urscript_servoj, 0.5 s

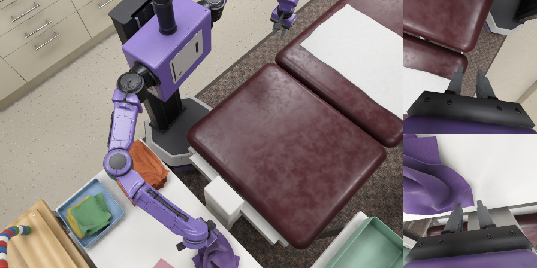R joints 89 63 80 65 -44 -89 -55, 574 -459 818, 8 26 -96, -98 20 -3, 34. L joints 78 106 113 132 60 118 -103, 328 407 942, 0 0 -100, -100 0 0, 32. Torso joints 672. Base. Camera 654 -547 2024, -26 30 -92, 80 60 -4
servoj([1.5484, 1.1014, 1.3918, 1.1324, -0.7721, -1.5494, -0.9573]) # right
rq_move(163) # right
servoj([1.3596, 1.8533, 1.9700, 2.3051, 1.0472, 2.0642, -1.7952]) # left
rq_move(169) # left
set_torso([0.672])
set_base([0.000, 0.000, 0.0000])

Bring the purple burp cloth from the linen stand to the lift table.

servoj([1.5075, 1.0676, 1.3747, 1.1039, -0.7859, -1.4925, -1.0136]) # right
servoj([1.3587, 1.8505, 1.9708, 2.3036, 1.0460, 2.0657, -1.7948]) # left
set_base([0.000, 0.000, 0.0003])
